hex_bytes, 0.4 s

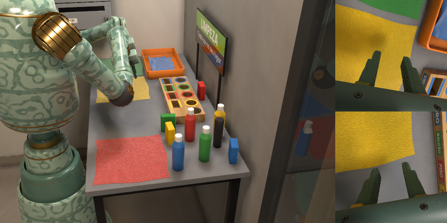R -170 642 1349, 16 96 21, 96 -20 18, 36. L -199 646 1517, 14 96 25, 97 -19 18, 35. Base. Camera 763, 0 52 85, 100 0 0

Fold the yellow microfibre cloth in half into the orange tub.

84474B8F489E7A3828B228397568F789B78480CAF8800800800
